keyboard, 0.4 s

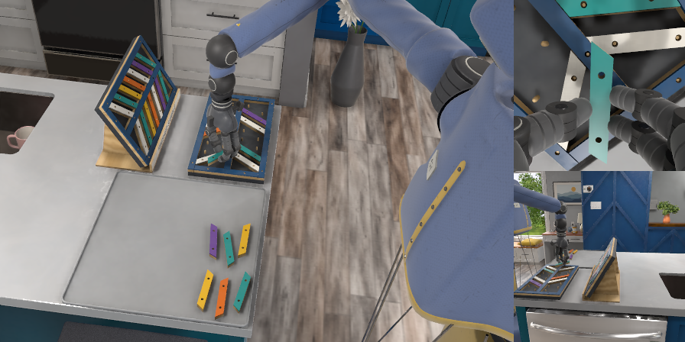R -37 1154 1344, 2 100 0, 64 -1 -76, 14, tips 0 -18 176, 15 18 178, -15 19 178. Base. Camera 2149, 4 67 74, 100 -6 0

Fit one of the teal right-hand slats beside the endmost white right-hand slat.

> a22 f6 w57 e11 x14
